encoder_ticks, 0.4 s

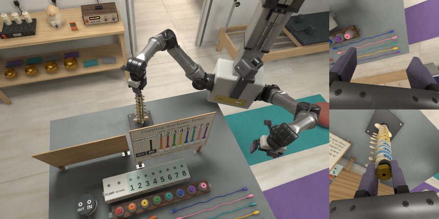R joints 8 137 -8 82 -44 98 96, 341 -577 380, 0 0 -100, -95 30 0, 27. L joints 128 12 -100 56 -57 110 -133, 560 80 393, 0 0 -100, 0 100 0, 94. Torso joints 335. Base. Camera 1002 -340 1258, -54 -7 -84, -20 98 5
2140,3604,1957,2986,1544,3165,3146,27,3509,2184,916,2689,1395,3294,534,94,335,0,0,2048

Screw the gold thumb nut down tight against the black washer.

2142,3614,1939,2992,1556,3153,3689,17,3509,2186,916,2693,1395,3293,536,94,336,0,0,2048
